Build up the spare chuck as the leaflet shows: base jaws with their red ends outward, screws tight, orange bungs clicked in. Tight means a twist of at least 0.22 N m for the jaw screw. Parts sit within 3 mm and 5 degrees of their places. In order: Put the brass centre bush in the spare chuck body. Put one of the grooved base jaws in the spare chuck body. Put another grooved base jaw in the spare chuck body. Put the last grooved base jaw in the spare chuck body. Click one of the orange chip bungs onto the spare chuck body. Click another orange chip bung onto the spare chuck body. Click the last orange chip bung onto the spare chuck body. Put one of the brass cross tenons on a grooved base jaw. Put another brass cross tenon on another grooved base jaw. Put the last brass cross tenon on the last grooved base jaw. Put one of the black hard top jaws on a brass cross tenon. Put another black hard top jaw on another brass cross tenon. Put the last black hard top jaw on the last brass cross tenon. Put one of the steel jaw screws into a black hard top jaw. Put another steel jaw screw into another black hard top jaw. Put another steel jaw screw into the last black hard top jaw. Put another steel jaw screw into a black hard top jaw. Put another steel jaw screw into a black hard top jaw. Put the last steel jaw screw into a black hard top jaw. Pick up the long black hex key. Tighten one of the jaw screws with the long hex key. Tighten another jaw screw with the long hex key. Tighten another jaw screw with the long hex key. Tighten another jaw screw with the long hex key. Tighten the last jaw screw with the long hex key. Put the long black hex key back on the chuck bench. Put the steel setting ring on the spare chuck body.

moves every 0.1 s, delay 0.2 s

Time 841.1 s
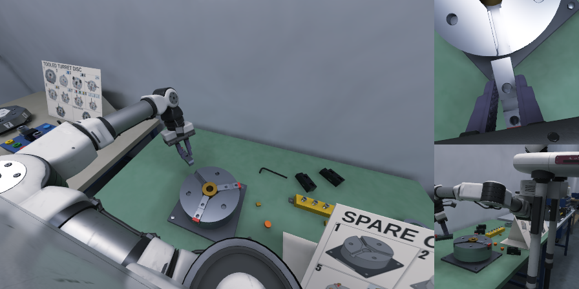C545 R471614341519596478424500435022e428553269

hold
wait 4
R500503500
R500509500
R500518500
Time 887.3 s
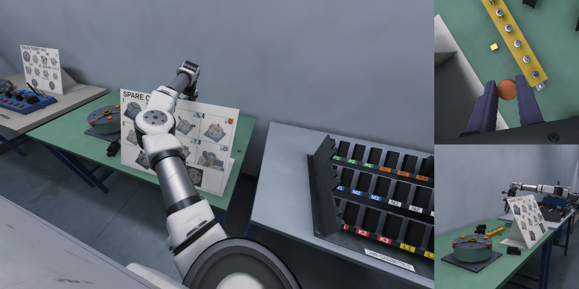C545 R457608418471593522561500579022e463560315

B499548500
B499548500
B498549500
B498549500
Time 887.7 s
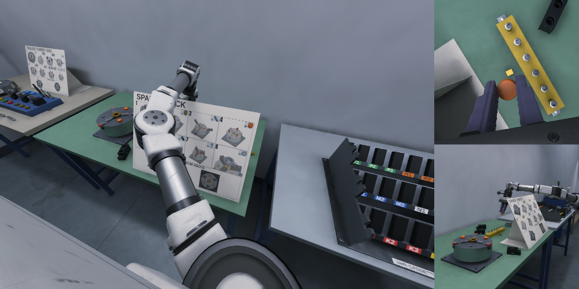C545 R457608418471593522561500579022e463560315

B499549500
B499549500
B499549500
B499548500
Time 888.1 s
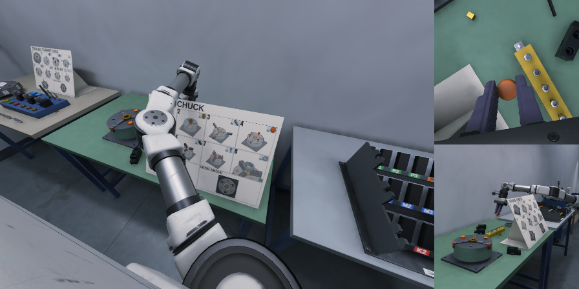C545 R457608418472593522561500579022e463560315

B499548501
B499548500
B498548500
B498547500
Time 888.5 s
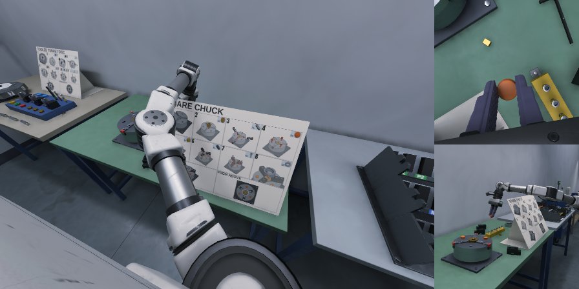C545 R457608418471593522561500579022e463560315

R500500500 B499546500
B499545500
B499544500
B499543500
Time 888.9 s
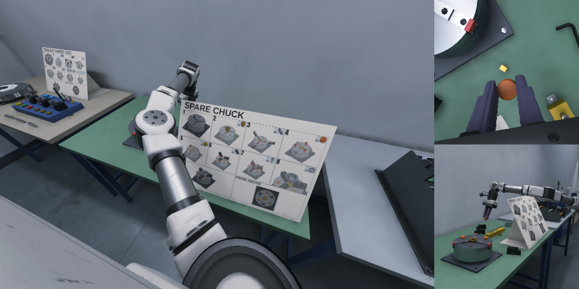C545 R457608418472593523561500579022e463560315

B499542500
B499540500
B499539500
B499538500
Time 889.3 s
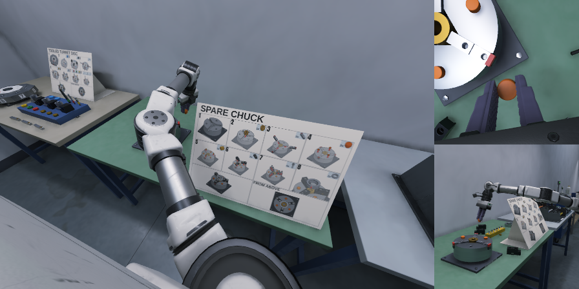C545 R457608418471593522561500579022e463560315

B499536501
B499534501
B499533500
B499531499
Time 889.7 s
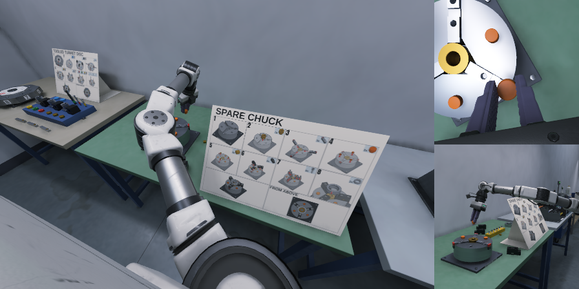C545 R457608418472593522561500579022e463560315

B499529500
B500527500
B500526500
B499524500
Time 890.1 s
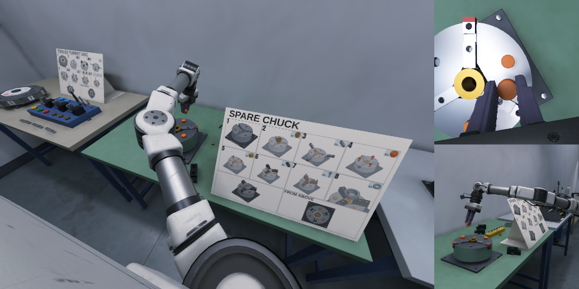C545 R457608418472593522561500579022e463560315

B499521500
B499519500
B500517500
B500515500
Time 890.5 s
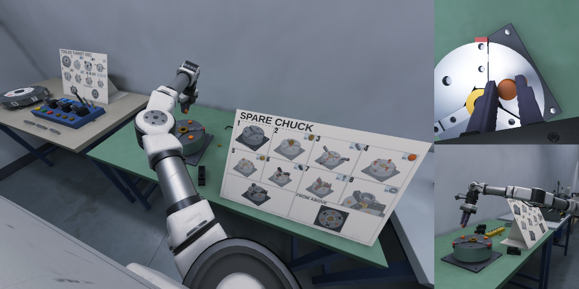C545 R457608418472593522561500579022e463560315

B500512500
B500510500
B500507500
B500505500
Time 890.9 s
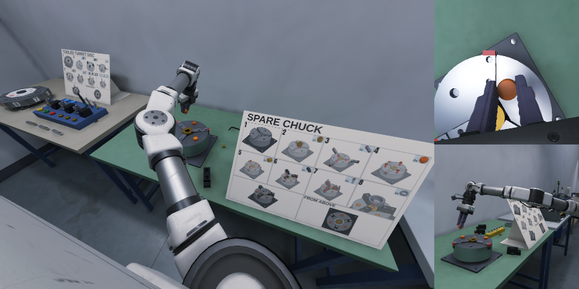C545 R457608418472593522561500579022e463560315

hold
B500501500
hold
hold
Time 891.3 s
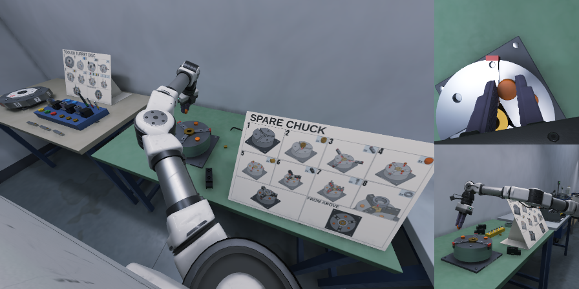C545 R457608418472593522561500579022e463560315

hold
R492504500500503500500
R483509498500507500500
R476517488500514500500
R476521476500520500500
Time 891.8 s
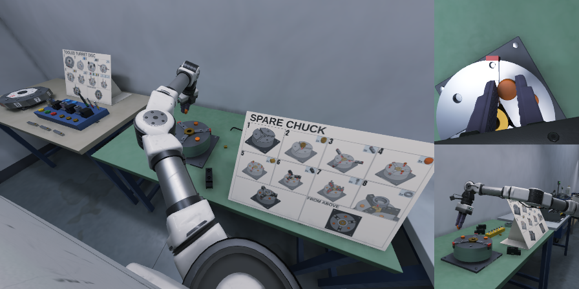C545 R456608418472593523563500578022e462560315

R479518462500522500500
R484512454500521499500
R488506459500515499500
R490503472499510499500
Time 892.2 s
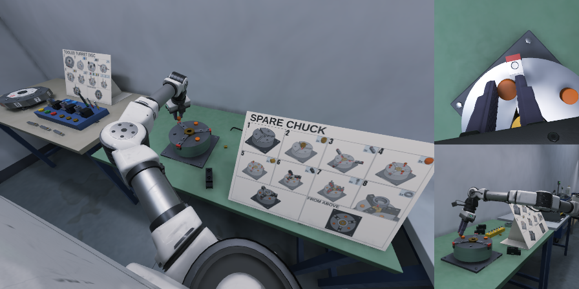C545 R447616409478593529580500560022e446562302

R494502487
R498501496
hold
hold
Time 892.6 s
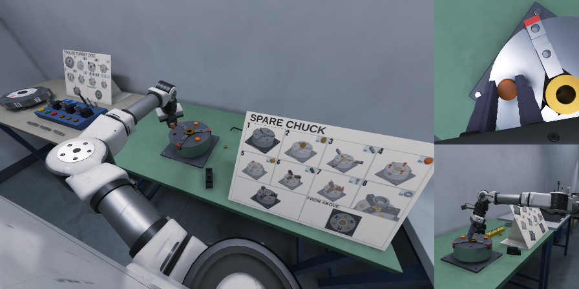C545 R442618397484593532588499547022e435561289

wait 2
R500507499
R500514498
R500517497
R500516498
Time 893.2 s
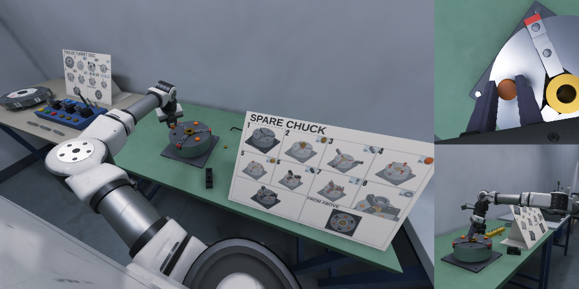C545 R442618397484593532588499547022e435561289

R500510499
R500504500
hold
hold
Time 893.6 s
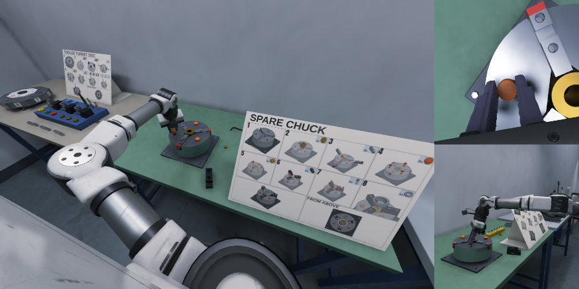C545 R442625396484593532588500547022e434564288

hold
R500501500
hold
R501504500
R501505500
R500506500
R500505500
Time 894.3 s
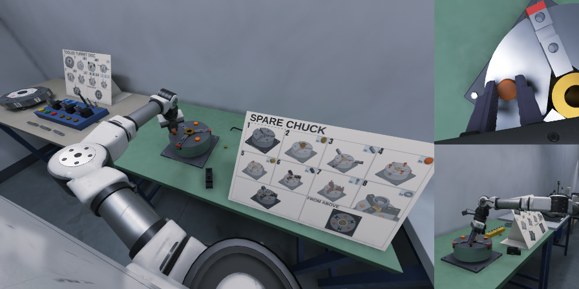C545 R443625396484593532588499547022e434564288

hold
R500503500499500500500
hold
hold
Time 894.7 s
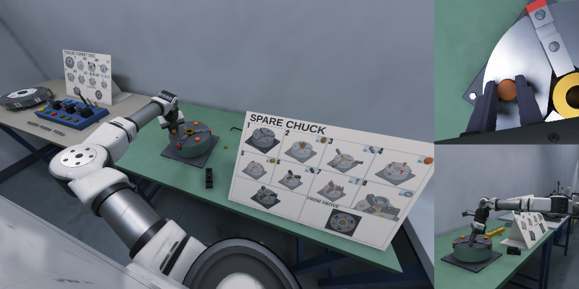C545 R443627396484593532588499547022e434565288

R500506500
R500509500
R500512500
R500514500
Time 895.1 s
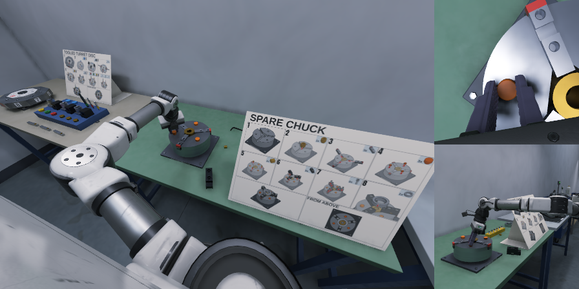C545 R443627396484593532588500547022e434565289

R500513500
hold
R500509500
hold
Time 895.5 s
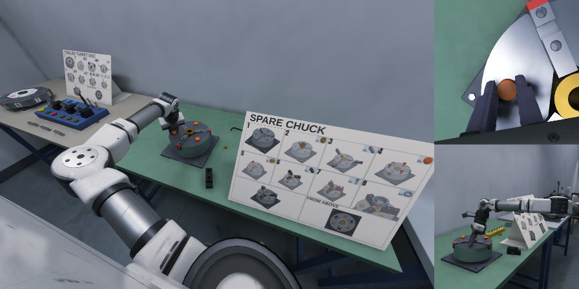C545 R443628396483593532588500547022e434566289

hold
R500507500
R500505500
R500503500
R500501500
R500500500
R500499500
hold
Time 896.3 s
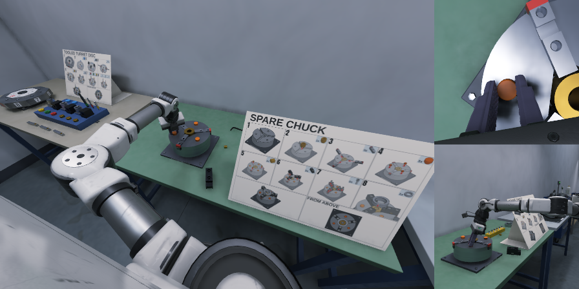C545 R443628396484594531588500547022e434566288

hold
R500499500500500500515
hold
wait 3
R500500500
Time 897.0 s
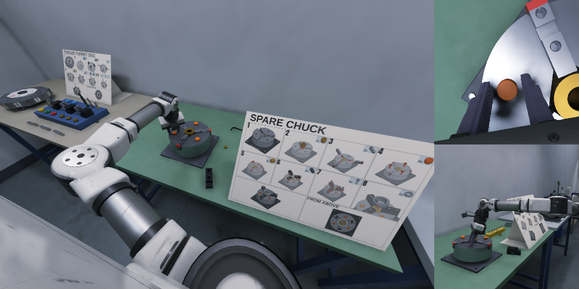C545 R443628396484594531588500547037e434566289

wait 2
R500494500
R502488500
R512482500499497499500
R525480499498493498517
R543482498496489498500
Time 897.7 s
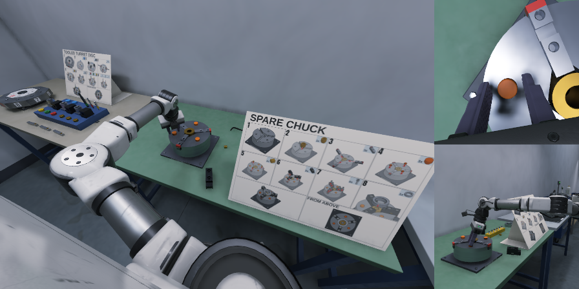C545 R443626396484594531588500547037e434564288

R556488497494485497500
R565492495493483495500
R566495493493481494500
R566499493493481493500
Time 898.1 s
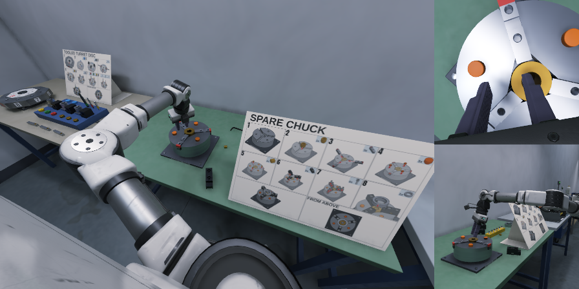C545 R459618395483596524580500559037e440559295

R566505495493481493500
R564516498494482492500
R560526501494482492500
R552536504495483492500
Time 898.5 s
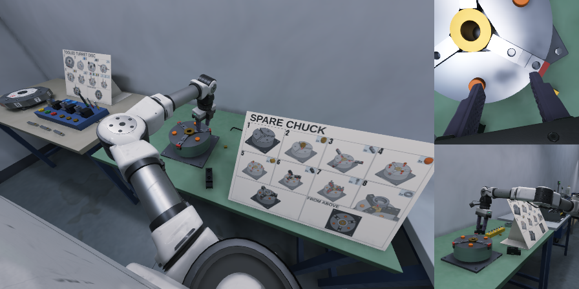C545 R486618393487599510562500579054e452557306

R544541508496485493500
R531537508498489494500
R519526506499493496500
R508513503
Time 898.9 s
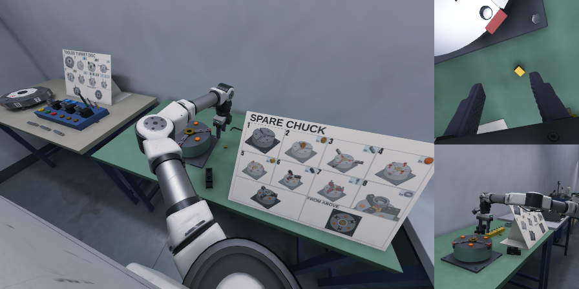C545 R508631395496600501541501591054e463566317

hold
hold
hold
hold
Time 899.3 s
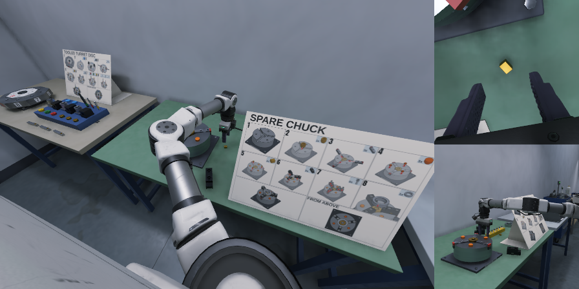C545 R513639396500600500535500594054e466571319

hold
R500499500
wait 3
R500501500500493500500
R500503500500486500500
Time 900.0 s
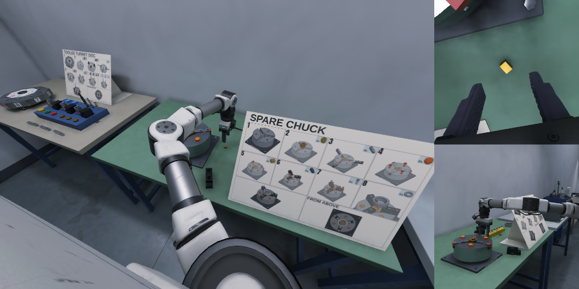C545 R513638396500600500535500594054e466571319

R500506499500476500500
R500509499500470500500
R500516499500473500500
R501522499500481500480
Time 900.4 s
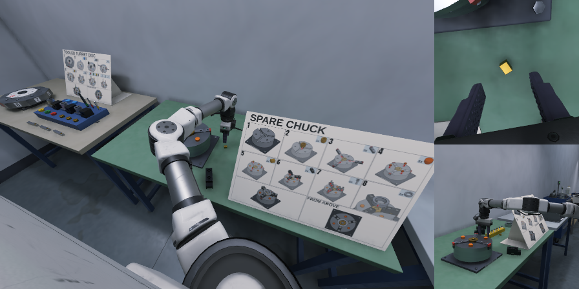C545 R513639396500600500517500599054e466571319

R501525499500490500500
R500524500
R500520500
R500516500
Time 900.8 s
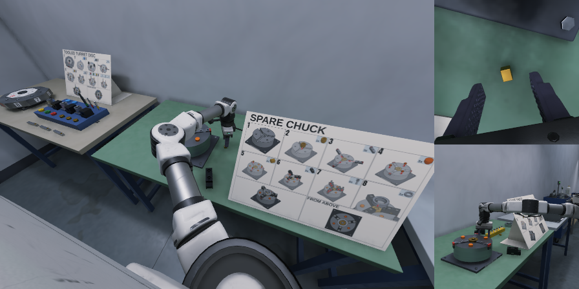C545 R513648396500600500488500599048e466574319

R500510500
R500506501
R500503500
hold
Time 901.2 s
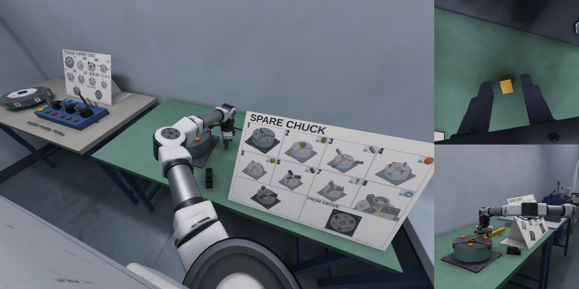C545 R513654396499600500487500599034e466578320

hold
hold
R500500500500500500466
hold
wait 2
